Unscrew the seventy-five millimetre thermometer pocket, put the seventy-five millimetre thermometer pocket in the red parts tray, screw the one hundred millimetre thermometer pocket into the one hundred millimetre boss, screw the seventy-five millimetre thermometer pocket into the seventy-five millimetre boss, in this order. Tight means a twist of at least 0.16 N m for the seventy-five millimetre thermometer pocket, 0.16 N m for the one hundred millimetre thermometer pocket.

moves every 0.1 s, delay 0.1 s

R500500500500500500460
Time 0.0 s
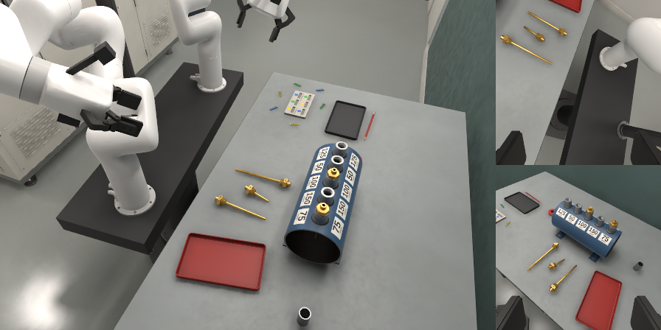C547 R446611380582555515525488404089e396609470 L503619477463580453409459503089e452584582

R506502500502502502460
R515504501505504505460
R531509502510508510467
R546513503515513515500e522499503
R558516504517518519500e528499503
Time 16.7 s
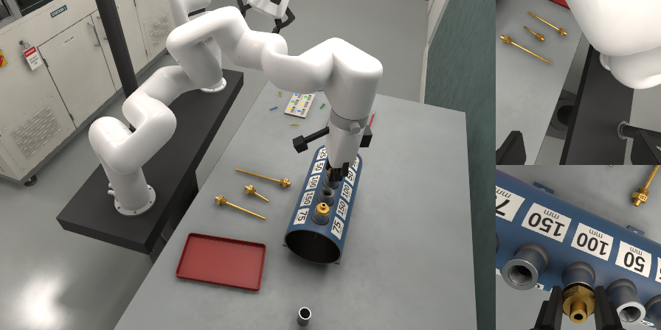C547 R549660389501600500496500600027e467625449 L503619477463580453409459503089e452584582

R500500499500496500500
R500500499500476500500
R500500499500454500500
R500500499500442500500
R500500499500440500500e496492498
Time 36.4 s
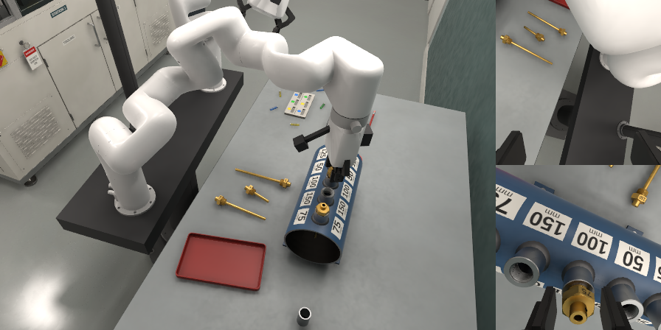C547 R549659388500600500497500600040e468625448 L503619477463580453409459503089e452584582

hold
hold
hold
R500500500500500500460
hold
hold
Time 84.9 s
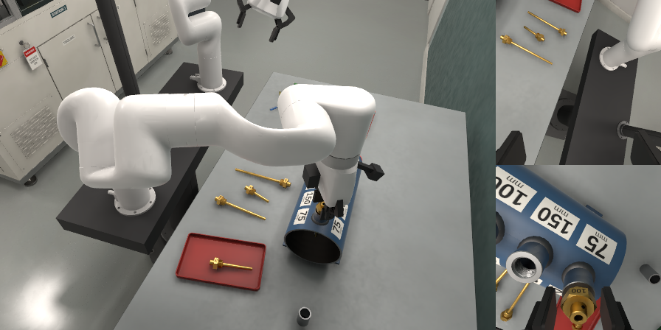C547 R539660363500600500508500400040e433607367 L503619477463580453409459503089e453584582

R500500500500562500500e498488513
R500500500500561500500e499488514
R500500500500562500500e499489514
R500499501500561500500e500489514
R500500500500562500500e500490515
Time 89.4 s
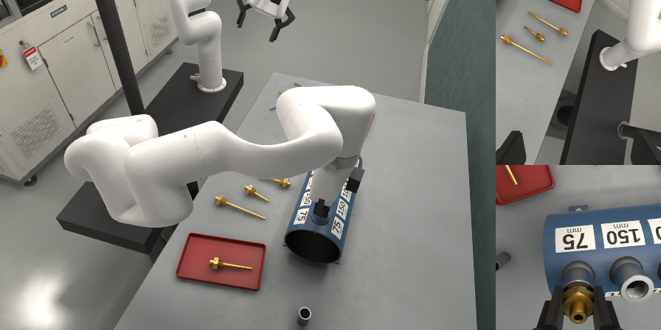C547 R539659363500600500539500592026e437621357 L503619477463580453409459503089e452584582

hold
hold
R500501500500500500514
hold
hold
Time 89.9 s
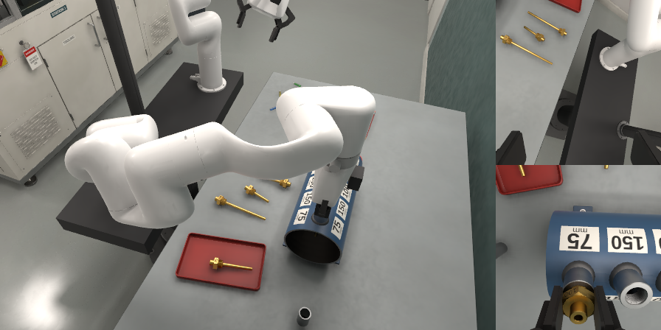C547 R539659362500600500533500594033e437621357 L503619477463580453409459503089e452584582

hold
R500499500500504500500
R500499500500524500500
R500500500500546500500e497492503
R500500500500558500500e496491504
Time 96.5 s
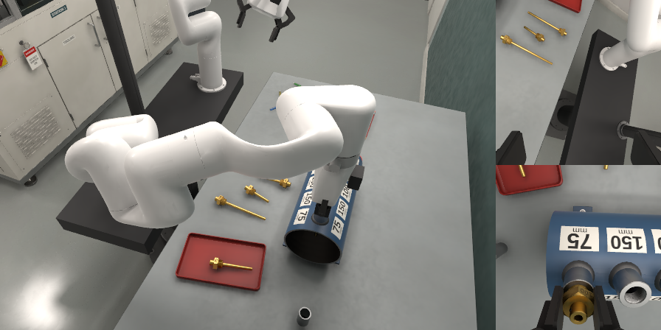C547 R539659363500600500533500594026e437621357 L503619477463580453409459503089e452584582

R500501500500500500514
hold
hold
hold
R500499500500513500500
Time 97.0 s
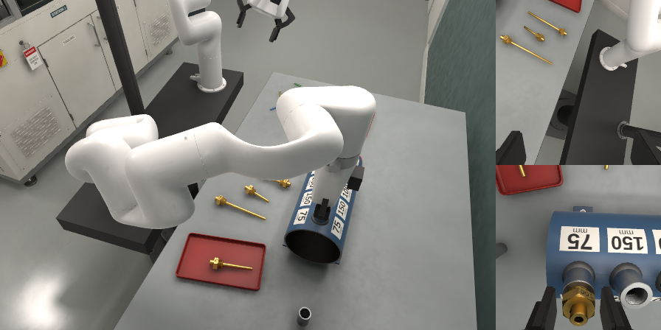C547 R539659363500600500533500594040e437622356 L503619477463580453409459503089e452584582

R500499500500536500500
R500500500500554500500e496491504
R500500500500561500500e496491504
R500500499500562500500e496490505
R500499500500561499500e496488507
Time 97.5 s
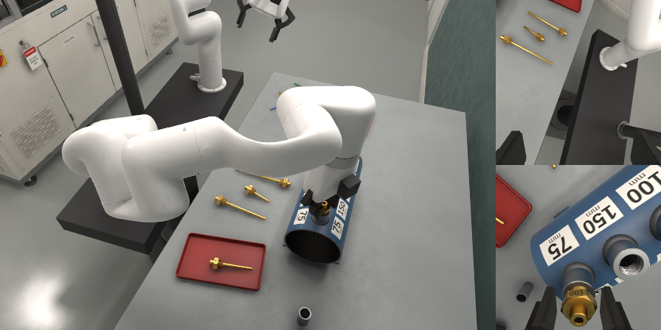C547 R539659363500600500589500545040e436618358 L503619477463580453409459503089e452584582

R500500500500561500500e496488507
R500500500500561500500e497488508
R501499500500561500500e497488508
R500500501500561500500e497488509
R500501500500561500500e497488510
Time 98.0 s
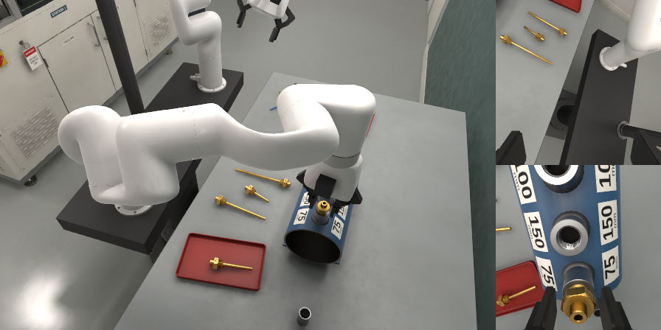C547 R539659363500600500581500442040e434612362 L503619477463580453409459503089e453584582

R499500500500561500500e497487511
R500499500500561499500e497487511
R500500500500561499500e497488512
R500500500500562500500e498488513
R500500500501562500500e499488514
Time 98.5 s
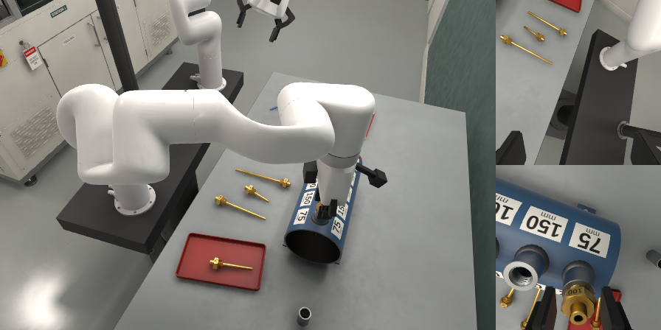C547 R539659362500600500486500401040e433606368 L503619477463580453409459503089e453584582

R501499501500561499500e499488514
R500500499500561500500e499489514
R500500500500561500500e500490514
R500500500500561500500e501490514
R500500500500561500500e501491514
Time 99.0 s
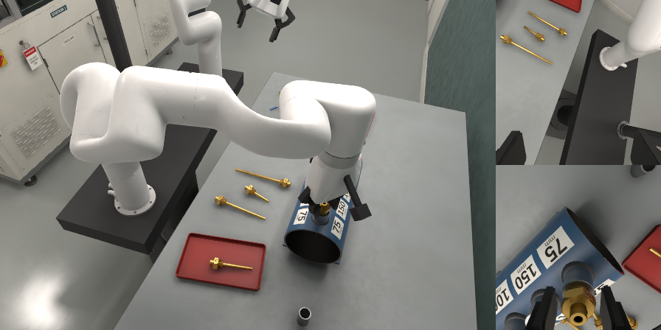C547 R539659362500600500406500467040e433600375 L503619477463580453409459503089e453584582

R500500501500561500500e501492514
R500500500500561500500e501492514
R500500500500561500500e501493513
R500500500500548500500e501495510
R500499499500525500500
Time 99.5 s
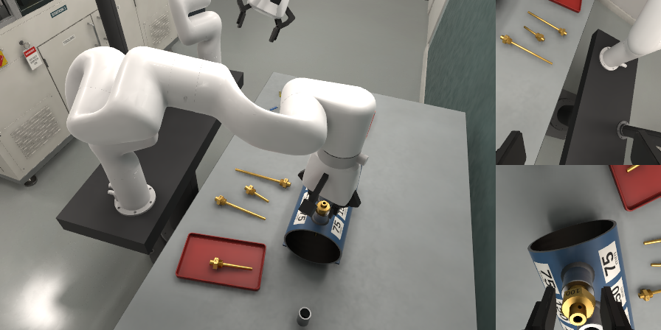C547 R539659363500600500426500567040e434596382 L503619477463580453409459503089e453584582

hold
hold
hold
R500500501500499500460
hold
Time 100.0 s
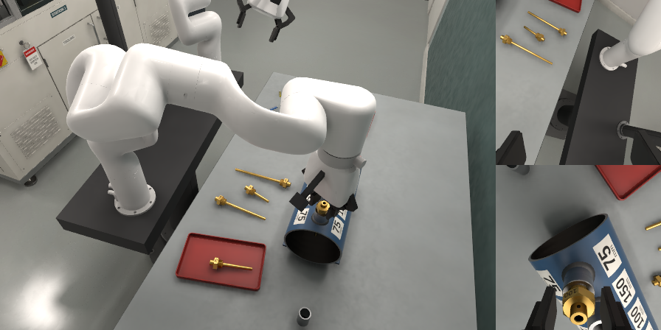C547 R539659362500600500435500576040e435595383 L503619477463580453409459503089e452584582

hold
hold
R500500500500496500500
R500500500500476500500
R500500500500454500500e497504490
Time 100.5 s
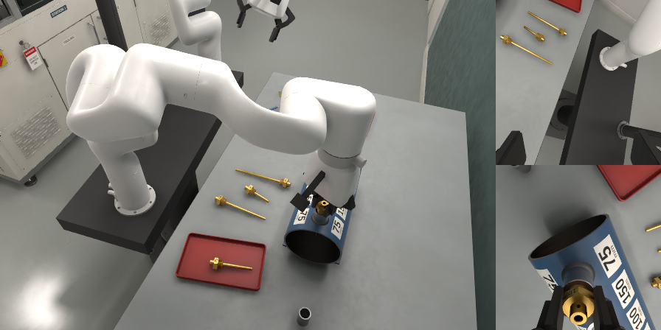C547 R539659363500600500431500572026e434595383 L503619477463580453409459503089e452584582

R500500500500441499500e496506487
R500500500500439499500e497507486
R500500500500438500500e497508486
R500500500500438500500e498509485
R500500500500438500500e498509485
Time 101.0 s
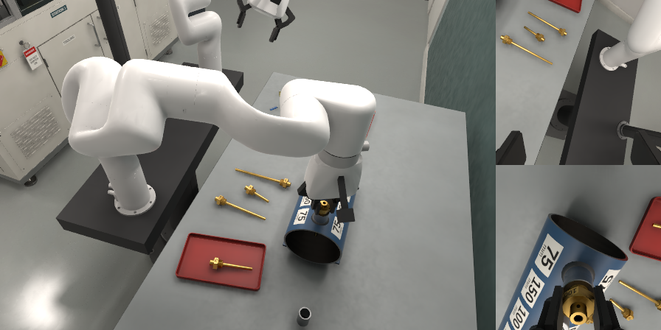C547 R539659363500600500403500478026e434598377 L503619477463580453409459503089e452584582

R500500500500439500500e498510485
R500500500500439500500e499511485
R500500500501438500500e499511486
R500500500501438500500e500512486
R500500500501440500500e501513486
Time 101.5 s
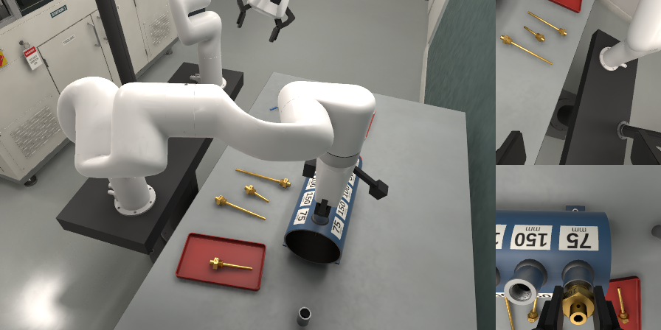C547 R539659363500600500475500403026e433604370 L503619477463580453409459503089e452584582

R500500500501439500500e501513486
R500500500500439500500e502513488
R500500500500438500500e502513488
R500500500500439500500e503513489
R500500500500438500500e503513490
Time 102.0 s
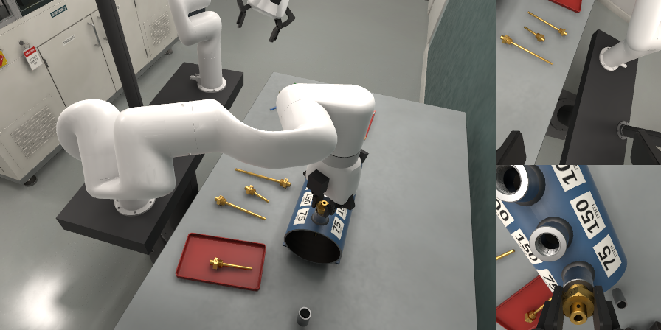C547 R539659363500600500574499433026e434610364 L503619477463580453409459503089e452584582

R500500500500438500500e504513491
R500500500500439500500e504512492
R500500500500439500500e504512493
R500500500500439500500e504512493
R500500500500438500500e504512494
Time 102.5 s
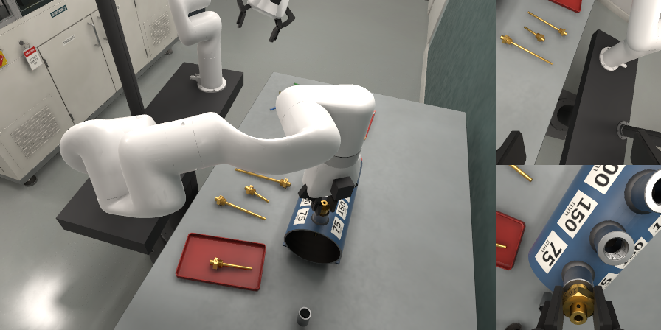C547 R539659363500600500594500535026e435616359 L503619477463580453409459503089e452584582

R500500500500438500500e504511495
R500500500500443500500e504510496
R500500500500464500500
R500500500500485500500
hold
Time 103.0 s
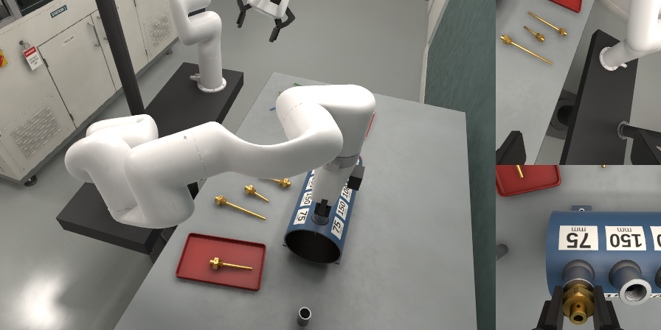C547 R539659363500600500534500594026e437621357 L503619477463580453409459503089e452584582

hold
R500500500500500500514
hold
hold
hold
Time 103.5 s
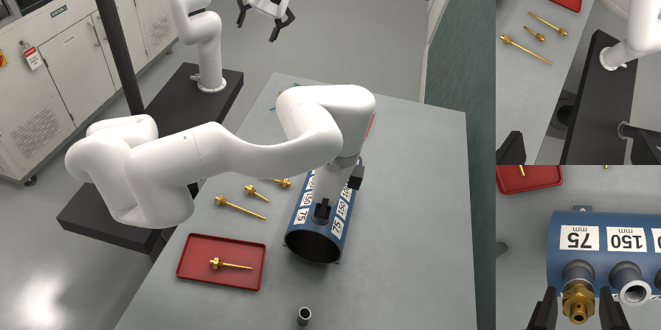C547 R539659362500600500533500594040e437621357 L503619477463580453409459503089e452584582

R500501500500504500500
R500501500500523500500
R500500500500544500500
R500499500500557500500e497491505
R500500500500559500500e497492504
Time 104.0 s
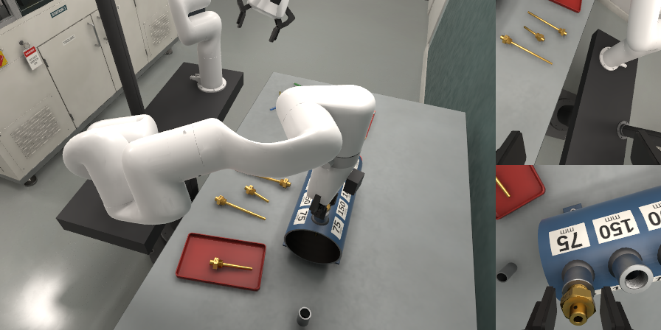C547 R539659363500600500568500573040e436619357 L503619477463580453409459503089e452584582

R500501499500559500500e497491505
R500499500500559500500e496489506
R500499501500559500500e496488507
R500500500501559500500e496488507
R500500500501559500500e496488508
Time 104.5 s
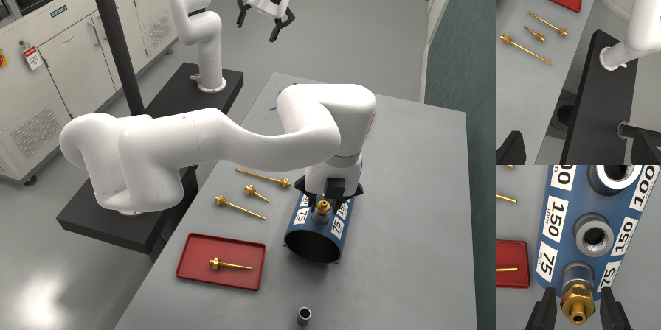C547 R539659363500600500597500477040e435614361 L503619477463580453409459503089e452584582

R500500500500559500500e496488508
R500500500500559500500e497488509
R500500500500559500500e497488510
R500500500500559500500e497488511
R500500501500559500500e497488511
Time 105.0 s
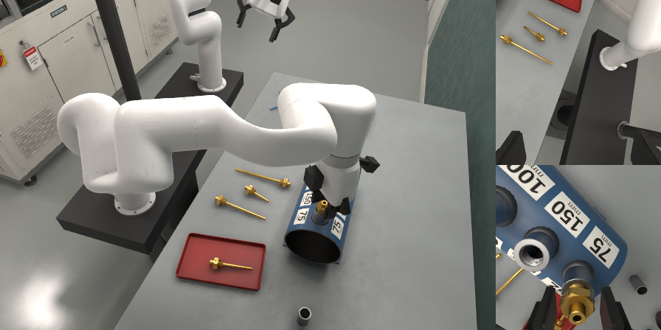C547 R539659362500600500529500404040e434608365 L503619477463580453409459503089e453584582

R500500501500559500500e498488512
R500500500500559499500e498488513
R500500500500559500500e498488513
R500499499500558500500e499489513
R500500499500559500500e500490514
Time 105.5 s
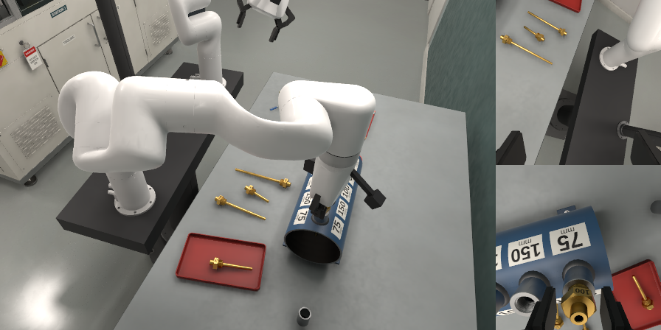C547 R539659363500600500432500427040e433602372 L503619477463580453409459503089e453584582

R500500500500556500500e500491513
R500500501500536500500
R500500500500514500500
hold
hold
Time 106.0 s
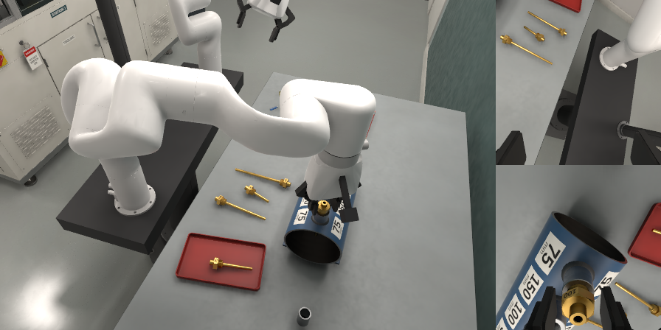C547 R539659363500600500402500482040e433599377 L503619477463580453409459503089e453584582

R500500500500500500460
hold
hold
hold
R500500500500496500500
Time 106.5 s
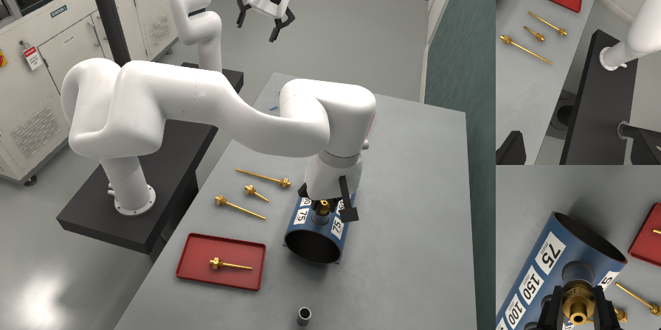C547 R539659363500600500402500482026e434599377 L503619477463580453409459503089e452584582

R500499500500478500500
R500499500500458500500e498507490
R500498500500447500500e498509486
R500497500500445500500e499510486
R500497500500444500500e499510487
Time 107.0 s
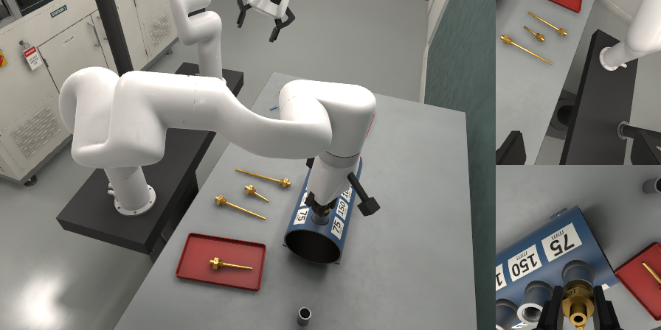C547 R539659363500600500429500430026e433601373 L503619477463580453409459503089e452584582

R500497500500444500500e500510488
R500497500500444500500e500510488
R500497500500445500500e501511489
R500497500500444500500e501511489
R500497500500443500500e502511490
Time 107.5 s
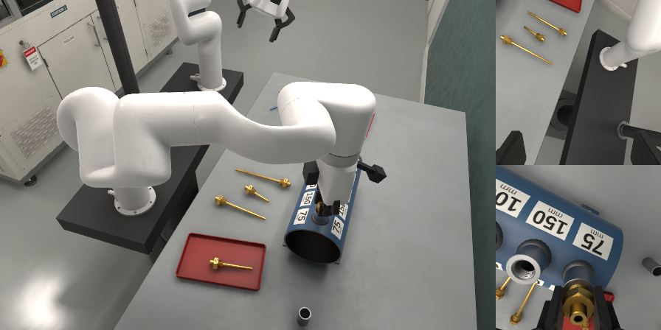C547 R539659363500600500520500402026e433606367 L503619477463580453409459503089e452584582

R500497500500445500500e502511491
R500497500500444500500e503511491
R500497500500445500500e503511492
R500497500500444500500e503511493
R500497500500444500500e503510493
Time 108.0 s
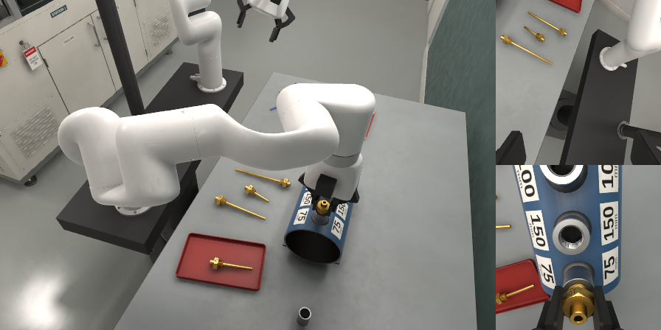C547 R539659363500600500593500463026e434612362 L503619477463580453409459503089e452584582

R500497500500445500500e504510494
R500497500500445500500e504510494
R500497500500448500500e504509495
R499501501500466501500
R500503501500486501500
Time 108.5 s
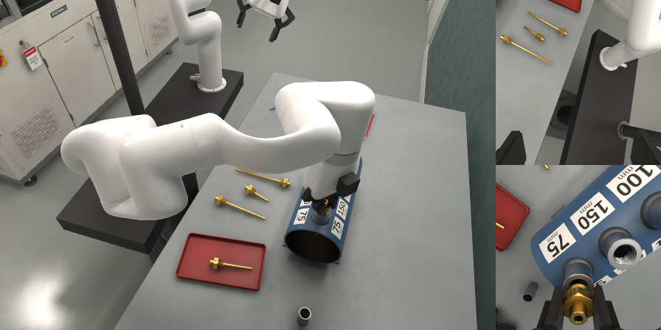C547 R539658362501600500585499553026e436618358 L503619477463580453409459503089e452584582

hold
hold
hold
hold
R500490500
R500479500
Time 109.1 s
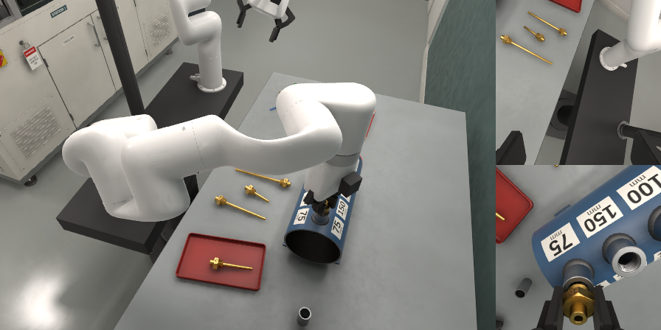C547 R539658362500600500582500558026e436618358 L503619477463580453409459503089e452584582

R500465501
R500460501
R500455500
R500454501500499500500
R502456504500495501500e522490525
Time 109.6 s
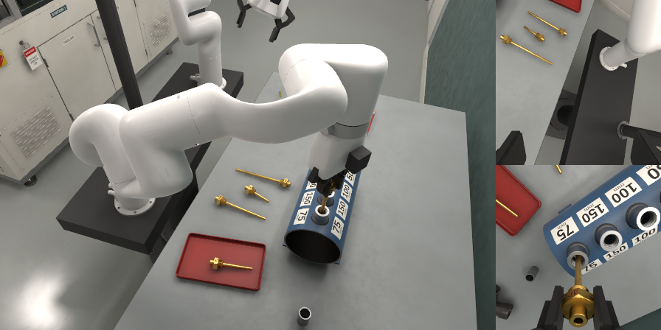C547 R539639362501600500582499558026e440612365 L503619477463580453409459503089e452584582

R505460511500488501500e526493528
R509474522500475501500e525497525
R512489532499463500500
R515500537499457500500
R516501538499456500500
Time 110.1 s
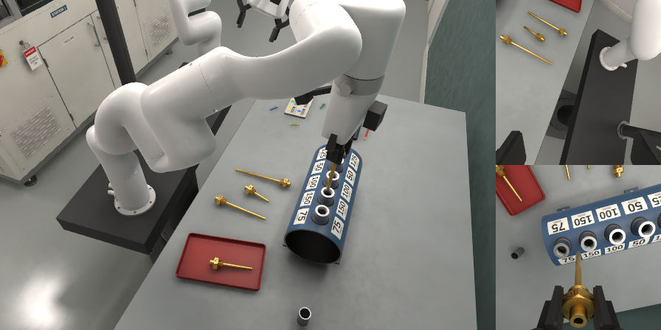C547 R543625372500600501552499585026e450609377 L503619477463580453409459503089e453584582

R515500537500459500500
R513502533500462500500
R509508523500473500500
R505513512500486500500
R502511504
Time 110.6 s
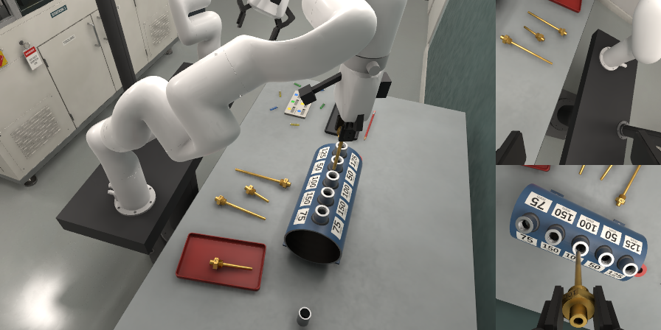C547 R549627388500600500493500600026e457610384 L503619477463580453409459503089e452584582

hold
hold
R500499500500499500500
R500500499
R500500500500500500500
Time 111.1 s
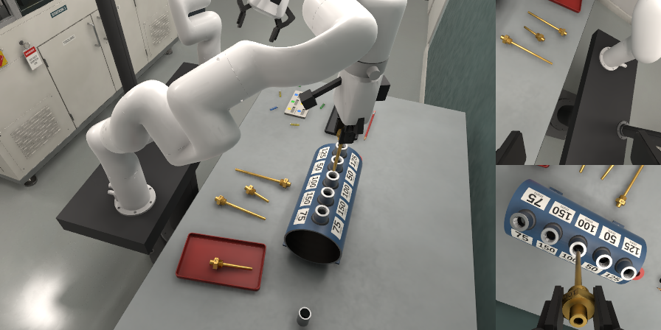C547 R549629389500600500491500600026e456611382 L503619477463580453409459503089e452584582

R499505500e499504493
R499514499
R499526498
R500535499500500500500
R500540501
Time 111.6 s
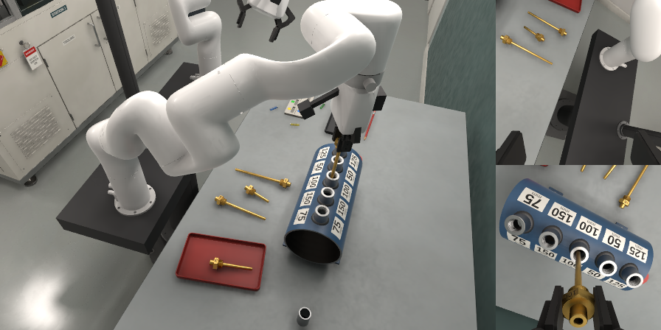C547 R549637388500600500491500600026e455613377 L503619477463580453409459503089e452584582

R500542500e491517476
R500537500
R500529500
R500519501
R500513500
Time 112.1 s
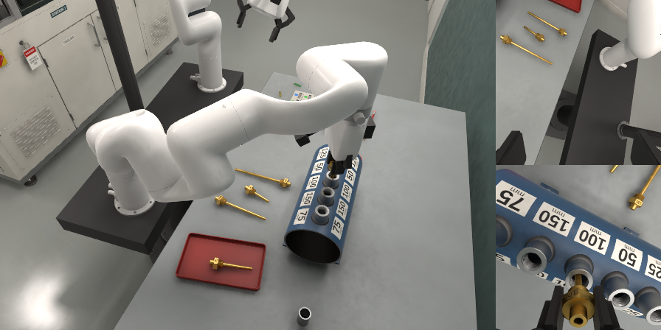C547 R549655389500600500491500600026e451620367 L503619477463580453409459503089e452584582

R500509499
R500505500
R500503500
R500503500
R500502499
